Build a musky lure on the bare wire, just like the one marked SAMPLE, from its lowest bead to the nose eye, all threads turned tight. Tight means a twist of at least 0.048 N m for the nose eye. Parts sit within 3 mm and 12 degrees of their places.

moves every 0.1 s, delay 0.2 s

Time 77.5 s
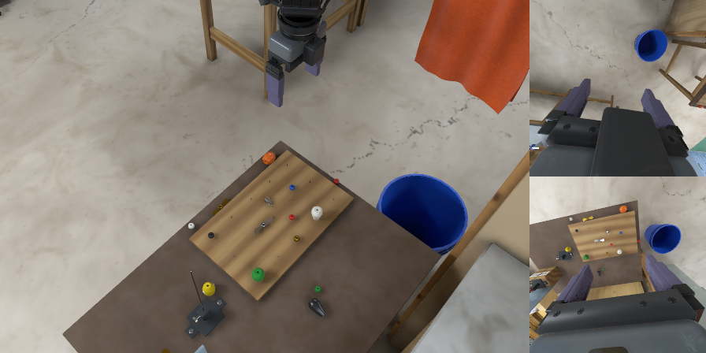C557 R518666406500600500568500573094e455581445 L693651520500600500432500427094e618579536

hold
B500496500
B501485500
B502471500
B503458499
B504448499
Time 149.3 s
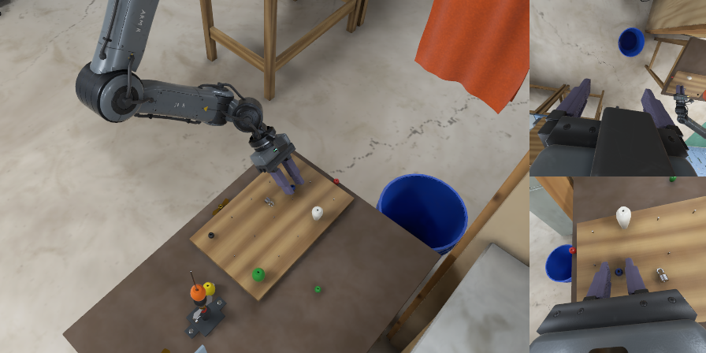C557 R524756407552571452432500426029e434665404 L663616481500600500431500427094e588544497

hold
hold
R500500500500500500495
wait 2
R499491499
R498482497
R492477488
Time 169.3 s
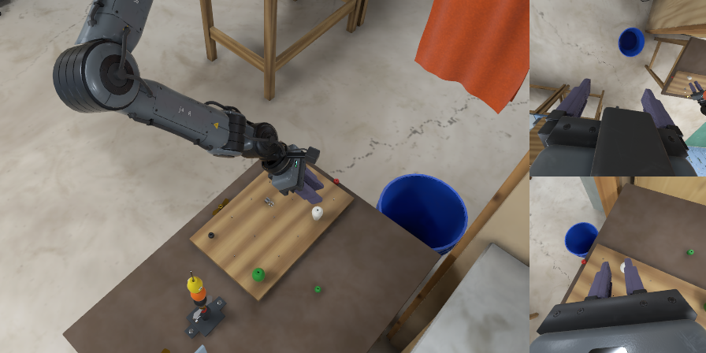C557 R537738393563577493492497400026e444628375 L663616482500600500431500427094e588544497

R524514535499463505500
R522515533499465505500
R520515530500467505500
R513515522500476503500
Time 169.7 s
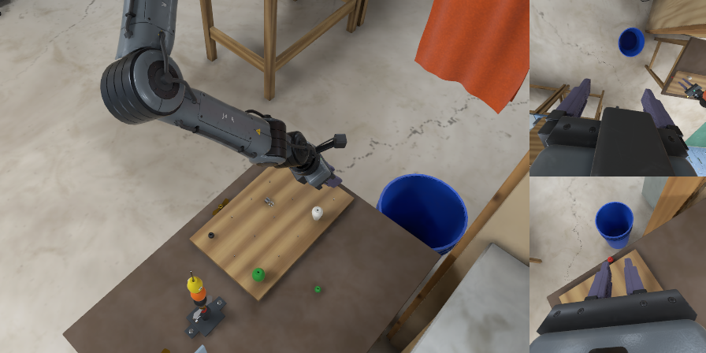C557 R547745409552582525547498412026e460632374 L663616481500600500431500427094e588544497

R506515511500489502500
R500512504500496501500
hold
hold
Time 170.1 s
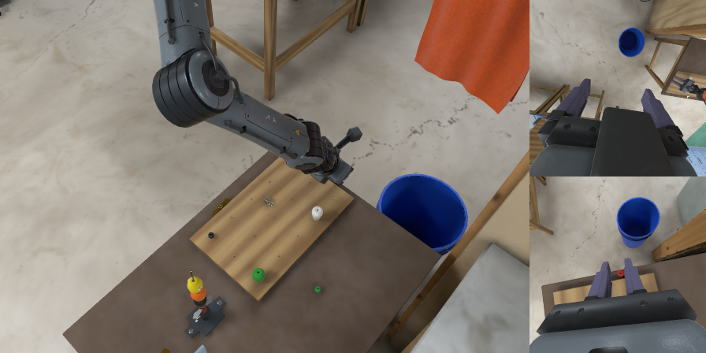C557 R552752417539584539571500429026e478635376 L663616481500600500431500427094e588544497

hold
hold
R500505499500499500500
R499511498500497500500
R499513499
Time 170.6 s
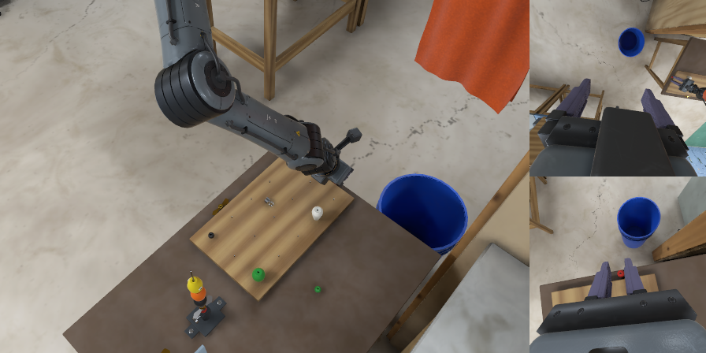C557 R552752417539584539571500430026e478635376 L663616481500600500431500427094e588544497

R500512499
R500510500
R500507500
hold
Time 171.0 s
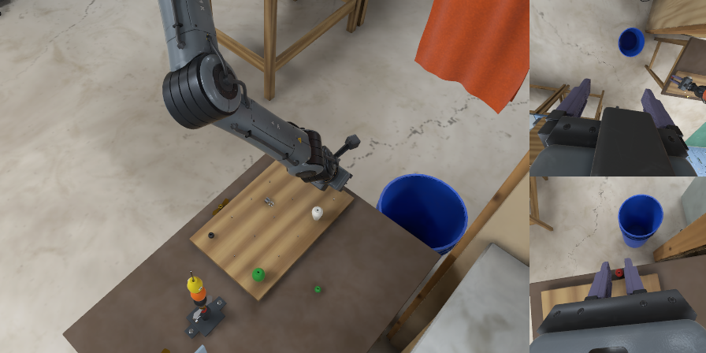C557 R552758416538584540573500432026e480638378 L663616481500600500431500427094e588544497

R500501500
R500500500500500500484
hold
hold
hold
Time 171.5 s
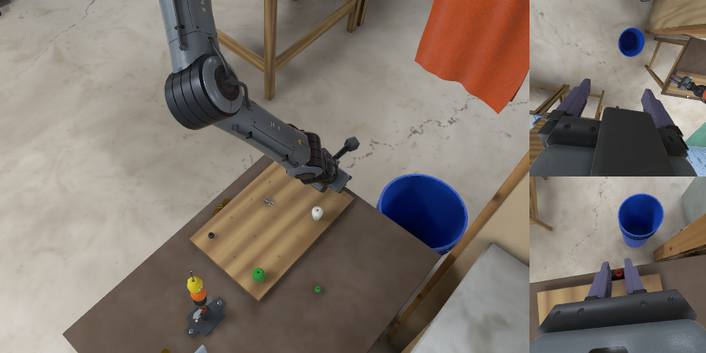C557 R552759416538583540573500432026e481640379 L663616481500600500431500427094e588544497

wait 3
R500500500500500500495
hold
hold
R500492500
R498483498500501500500
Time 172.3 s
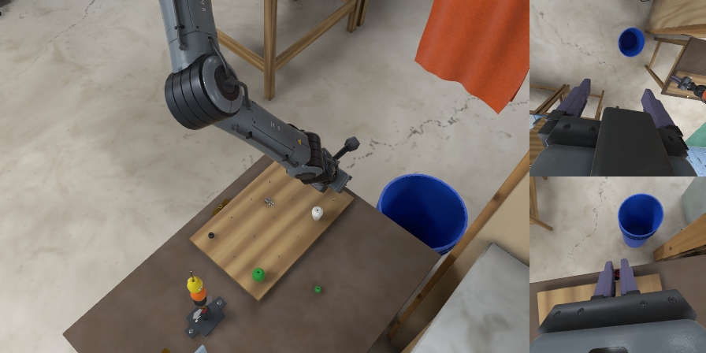C557 R552759416538583540573500432014e481640379 L663616481500600500431500427094e588544497

R491478488500506500500
R482477480501511500500e469481488
R475476474500514500500e460479489
R472475470500517499500e452480493
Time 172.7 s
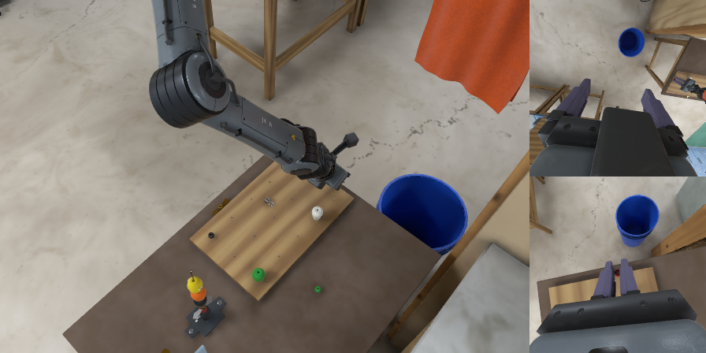C557 R549751413540584537568500427014e476635376 L663616482500600500431500427094e588544497

R471475468501518499500e446482498
R471475468500518500500e445485503
R470475468500518500500
R469475467500518500500
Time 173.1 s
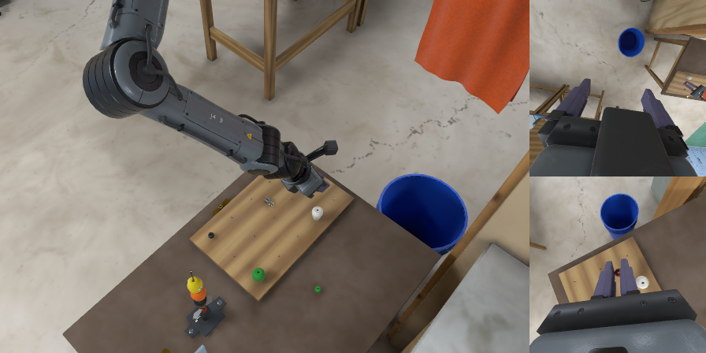C557 R537740399549583526547500412014e455626373 L663616481500600500431500427094e588544497

R470475467500518500500
R470475467500518500500
R470475467500518500500
R470475468500518500500
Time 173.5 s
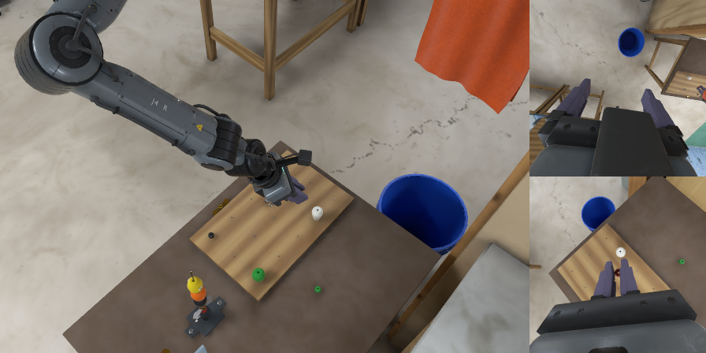C557 R523729385554583511520500402014e433619377 L663616481500600500431500427094e588544498

R470474467500518500500
R469475467500518500500
R469475467500518500500
R469475468500518500500
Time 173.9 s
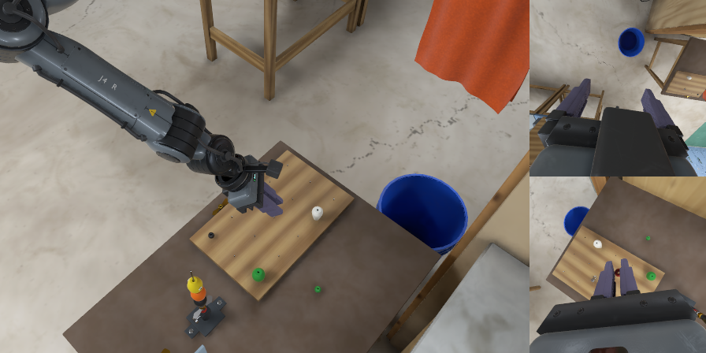C557 R509717370555583495492499400014e416611385 L663616481500600500431500427094e588544498

R468475467500518500500
R468475467500518500500
R468475468500518500500e481496522 Le500499500
R468475468499518500500e483498521
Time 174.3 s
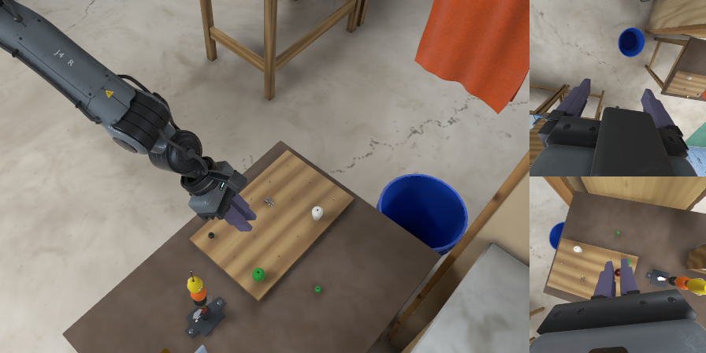C557 R495705355552583480465500406014e404606396 L663616481500600500431500427094e588544498

R469475468499518500500e487498518
R470477468500517500500
R476484469500513500500
R484492472500508500500
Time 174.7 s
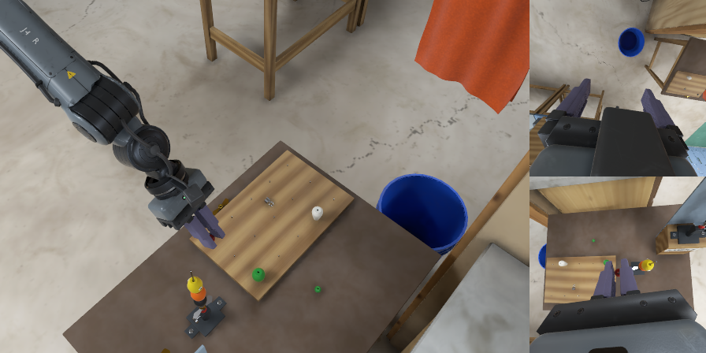C557 R480694341545583466440499420014e396604405 L663616481500600500431500427094e588543497

R492499477500504500500
R497503482
R500503490
R500501497
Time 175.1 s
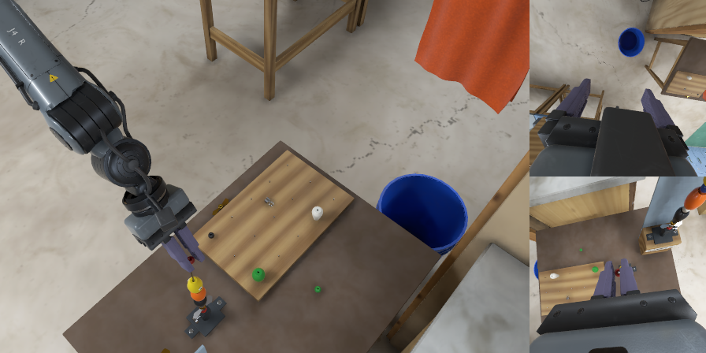C557 R474691329541583462432500427014e396603405 L663616481500600500431500427094e588544497

hold
hold
R500502499
R500505499
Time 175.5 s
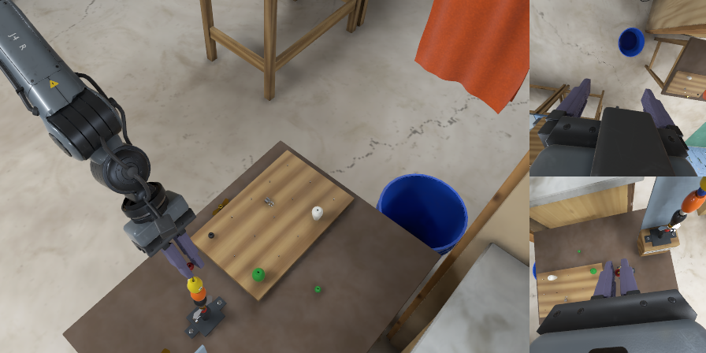C557 R474692328541583462432500427014e397604403 L663616481500600500431500427094e588544497

R500506499
R500507500
R500508500
R500510500
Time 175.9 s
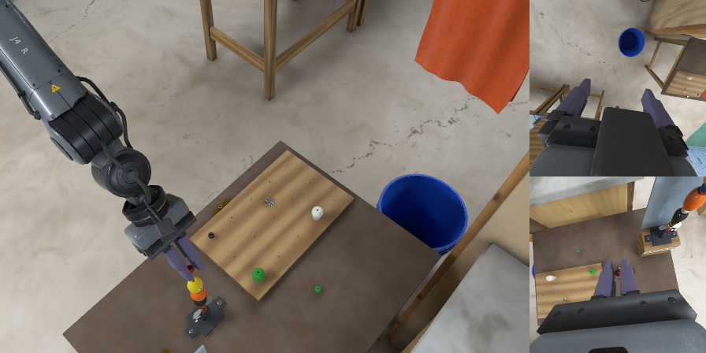C557 R474694327541583462432500427014e398604402 L663616481500600500431500427094e588544497

R500513500
R500516500
R500515500
R500513500
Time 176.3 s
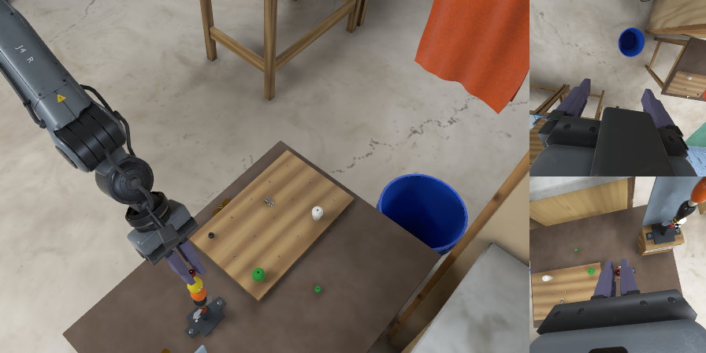C557 R474699327541583462432500427014e399604401 L663616481500600500431500427094e588544497

R499510500
R500507500500500500515
hold
R500501500
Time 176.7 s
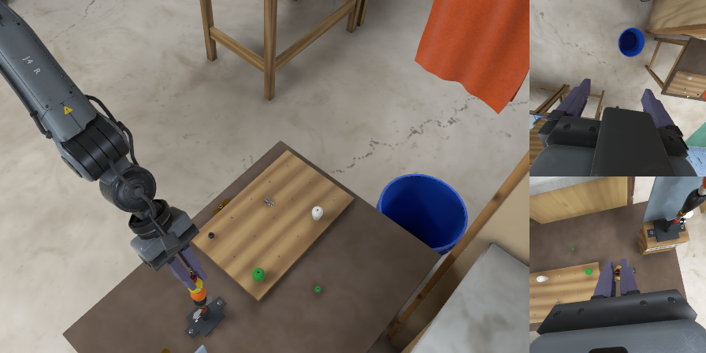C557 R474705327541583462432500427014e401605398 L663616481500600500431500427094e588544497

hold
hold
hold
hold
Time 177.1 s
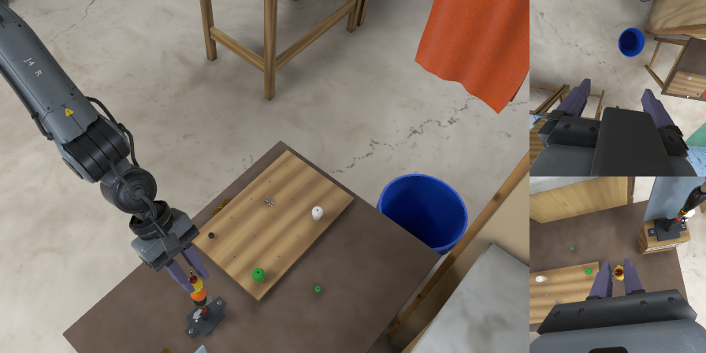C557 R474705327541583462432500427029e401605398 L663616481500600500431500427094e588544497

hold
R494498505
R488497512500500500540e489499514
R484499520501500501540e485498518
R485503527502500502540e486497518
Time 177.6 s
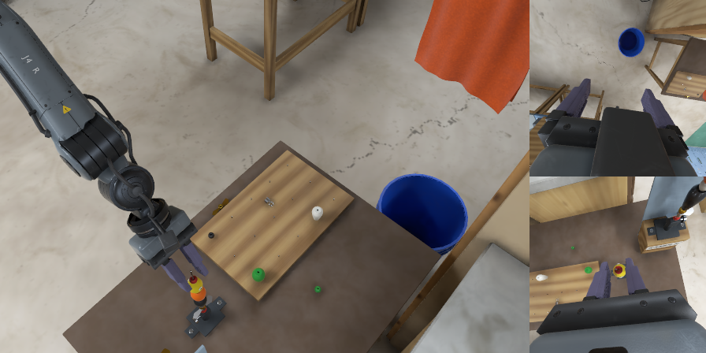C557 R472705329541583462432500427029e401604399 L663616481500600500431500427094e588544497

R493514533504500504536
R502526538506500507500
R507530539507500508500
R507530539508499508500
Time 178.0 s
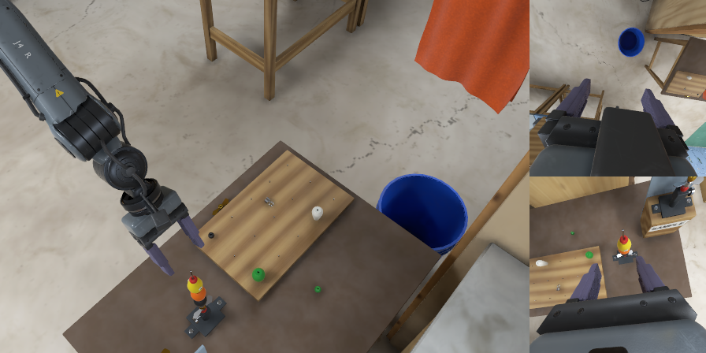C557 R468709342537586465432499427069e396603405 L663616481500600500431500427094e588544498

R506530539508499508500
R506530539507500508500
R506530540507500508500
R506530540507499508500
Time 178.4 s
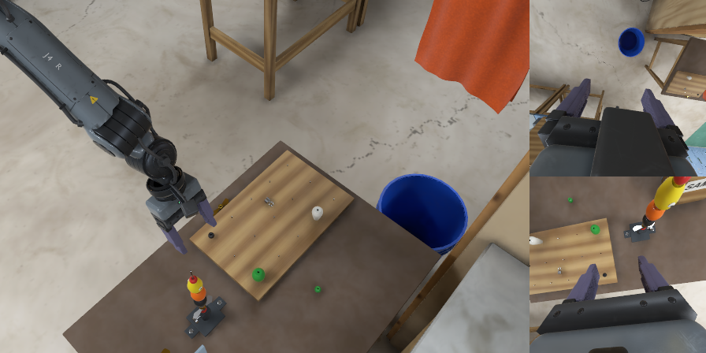C557 R471722359525594476432499426070e401605399 L663616481500600500431500427094e588544498

R507529539507499508500
R506529539508500508500
R506529539508500508500
R506529539507500508500
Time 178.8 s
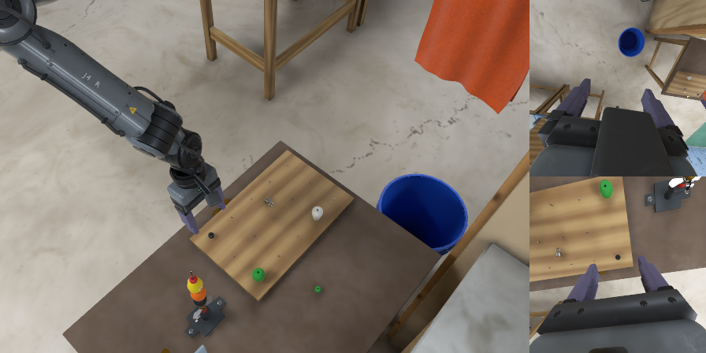C557 R473736377514598487433499426070e411610389 L663616481500600500431500427094e588544498

R506528537507499507500
R505526532506499506500
R502521519504500504500
R501516508
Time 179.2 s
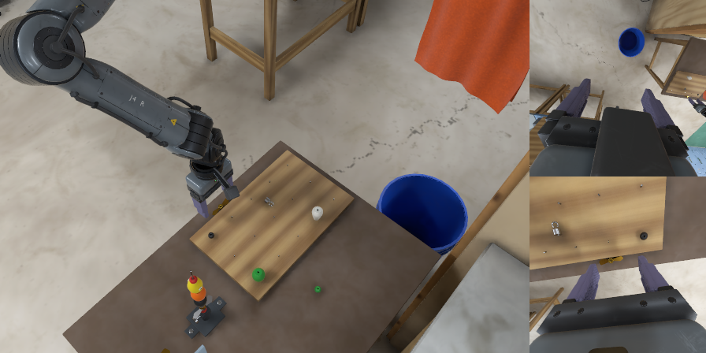C557 R476749394503600497434500425070e426620381 L663616481500600500431500427094e588544498

R500509501
hold
hold
hold
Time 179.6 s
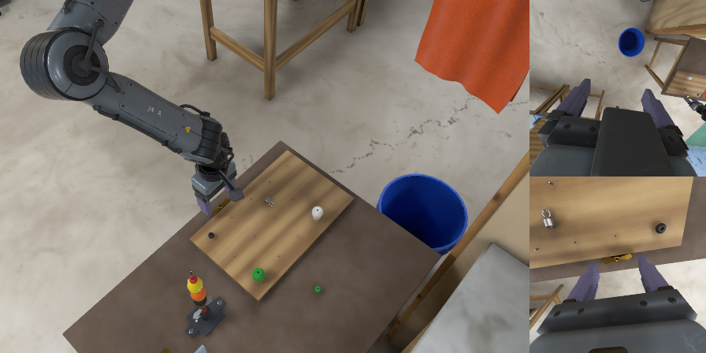C557 R476755397500600500434500425070e432625379 L663616481500600500431500427094e588544498

hold
R500505501
R500510501500501500500
R500511501
R499509500
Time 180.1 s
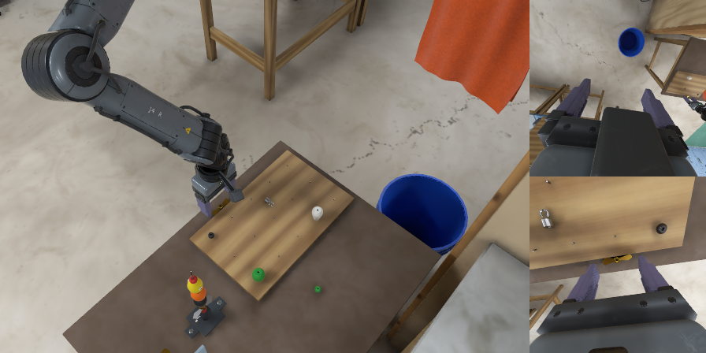C557 R476756398500600500433500425070e433626379 L663616481500600500431500427094e588544498

R499508500
R500507500
R501504500
hold
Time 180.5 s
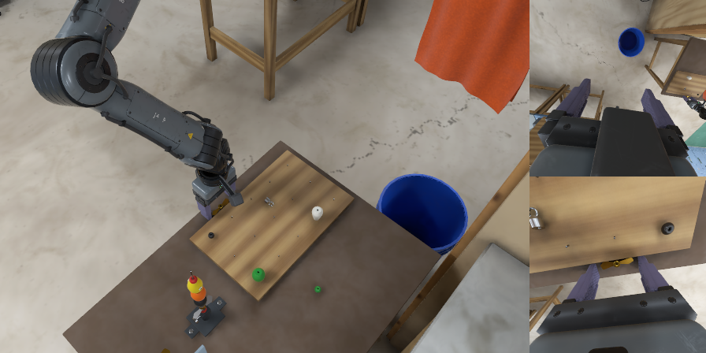C557 R476760398500600500433500426070e435629379 L663616481500600500431500427094e588544498

hold
R499500500500500501481
hold
hold
hold
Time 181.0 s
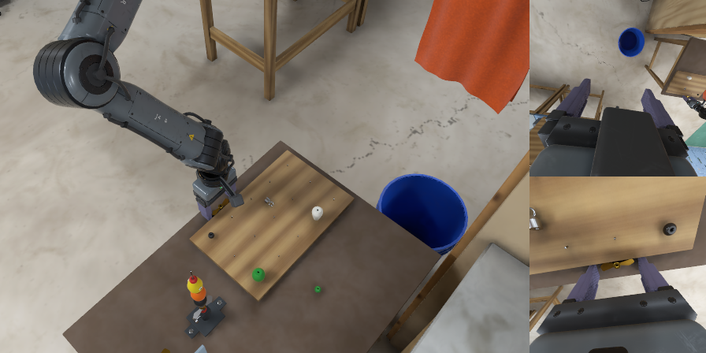C557 R476761398500600500433500426070e436629378 L663616481500600500431500427094e588544498

hold
hold
R501500500500500500493
hold
R500500500500500500504
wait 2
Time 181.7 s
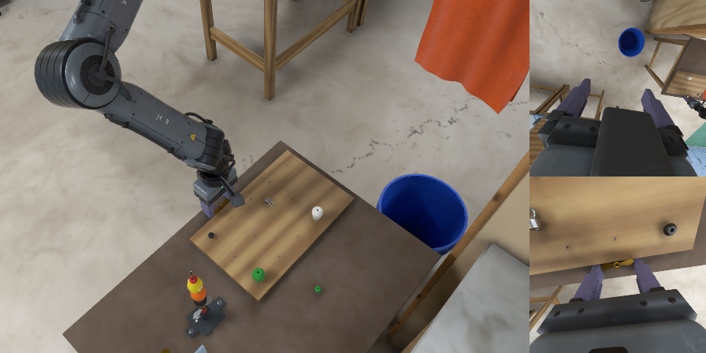C557 R476761398499600500433499426056e436629378 L663616481500600500431500427094e588544498

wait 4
R500491500
R499482499
R498476494e488483500
R499472489e484479501
R499469479e481479504
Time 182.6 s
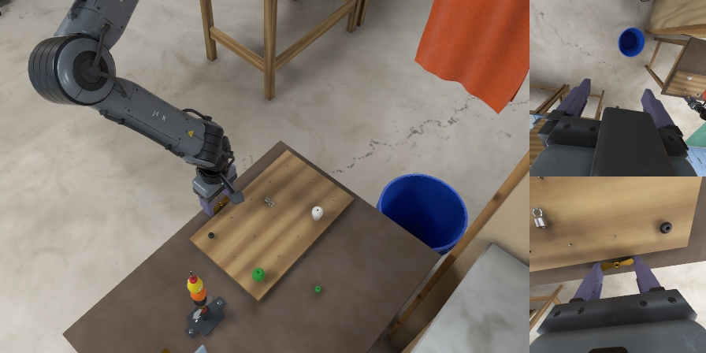C557 R476757398499600500433499426056e434627379 L663616481500600500431500427094e588544498

R498467470e480478505
R498465465
R497464465
R497464466
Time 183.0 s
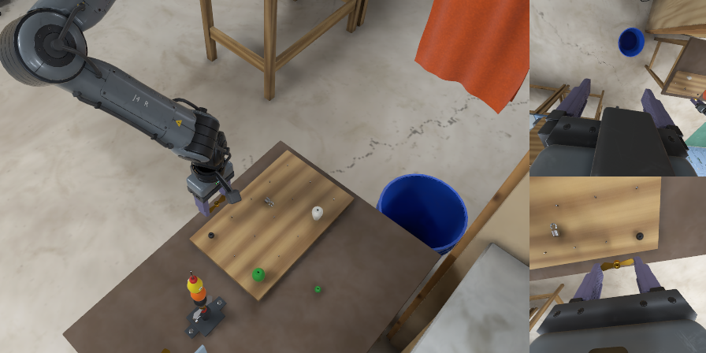C557 R475743389500600500433500426056e426617380 L663616481500600500431500427094e588544497

R497464465500501500500
R498465465
R498465465
R498464465500500501500
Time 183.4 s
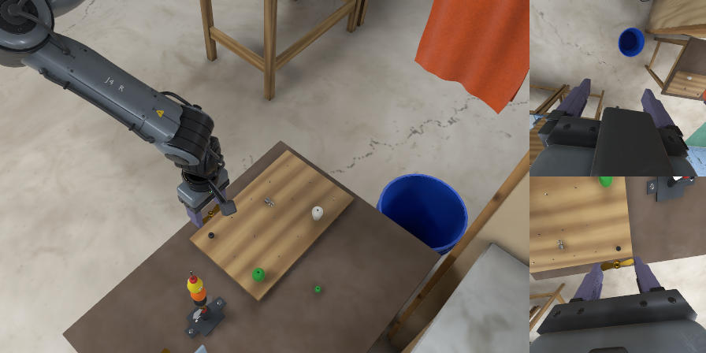C557 R474727373500600500432500426056e417611384 L663616481500600500431500427094e588544498

R497464465
R497465465
R498465465
R498465466
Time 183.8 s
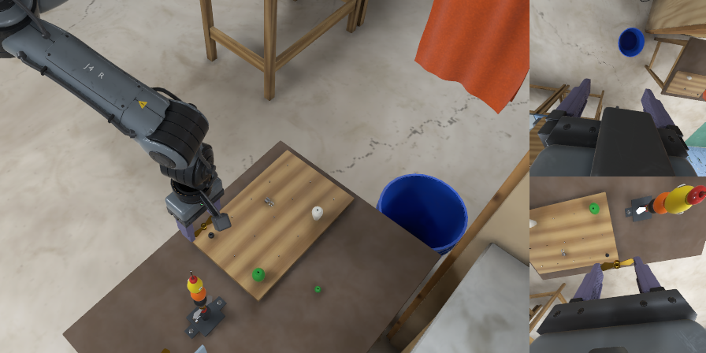C557 R473710357499600500432500426056e415608386 L663616481500600500431500427094e588544498

R498469467
R498481468
R498492470
R498500476
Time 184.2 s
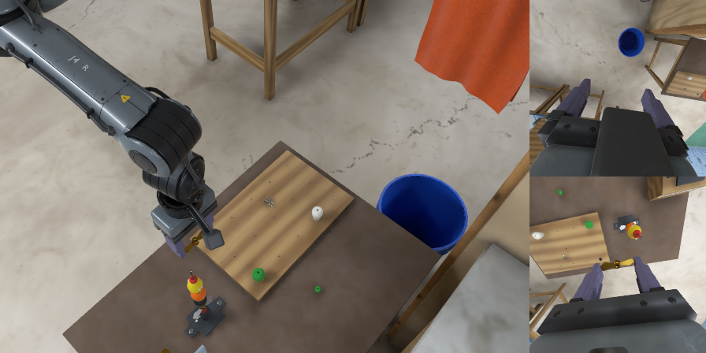C557 R472695342499600500432500426056e417606384 L663616481500600500431500427094e588544498

R498504482
R499503491
R500501497
hold
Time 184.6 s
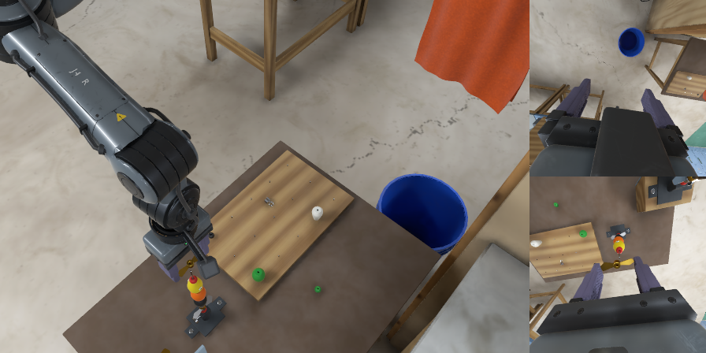C557 R471694331499600500432500426056e422606381 L663616481500600500431500427094e588544498

R500500500
hold
R500502500
R500504499
R500505499
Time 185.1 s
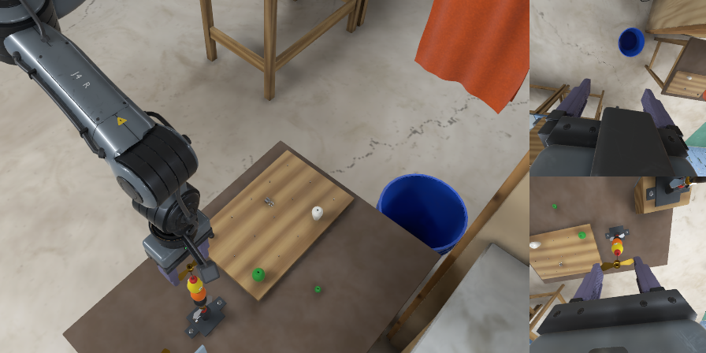C557 R471694331499600500432499426056e423606381 L663616481500600500431500427094e588544498

R500506500
R499507501
R499507500
R500508500
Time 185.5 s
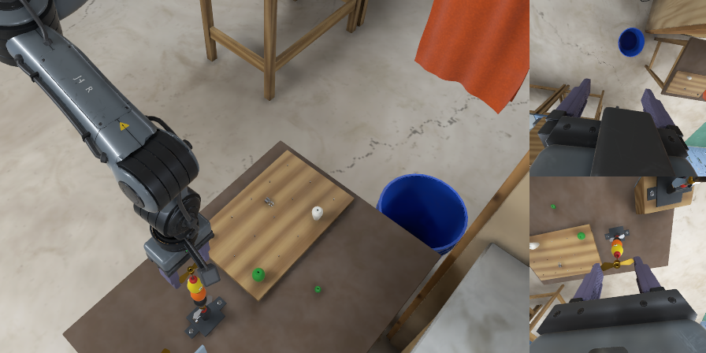C557 R471697330499600500432499426056e423607380 L663616481500600500431500427094e588544498

R501509500
R500509500
R500509500
R500508500e502499498
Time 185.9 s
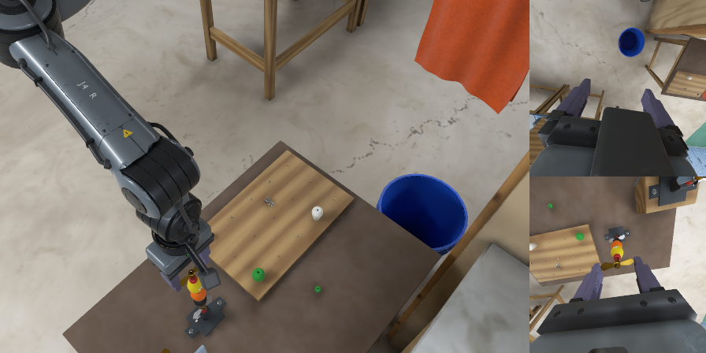C557 R471701330499600500432499426056e424607380 L663616481500600500431500427094e588544498

R500507500500501500514e503497497
R500504499e502498499
Re500500501
hold
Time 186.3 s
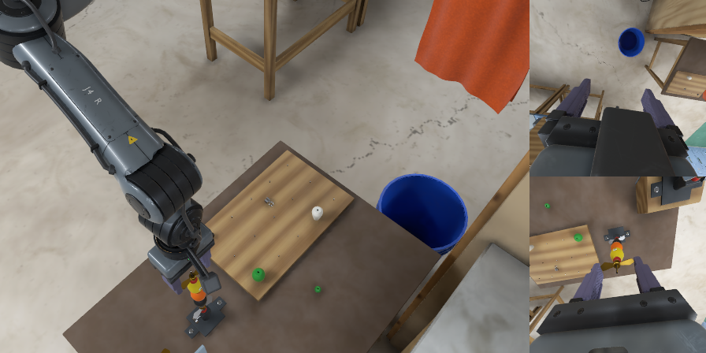C557 R471704330499600500432499427056e425607379 L663616481500600500431500427094e588544497

hold
hold
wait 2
R500492500
R501482501500500500460
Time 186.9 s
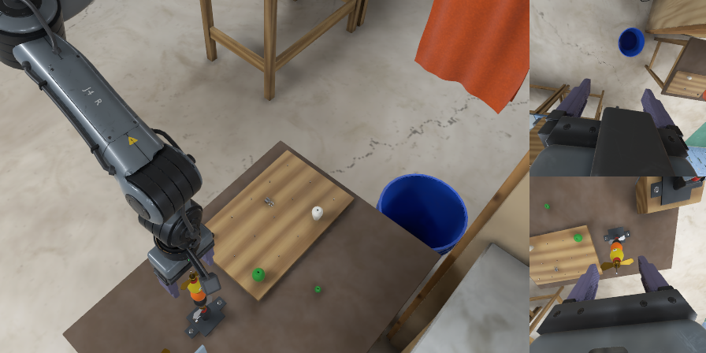C557 R471704330499600500432499427070e425607379 L663616481500600500431500427094e588544498

R505474502499500499460
R512472504498499498460
R526482510495500495500
R540496515493500492471
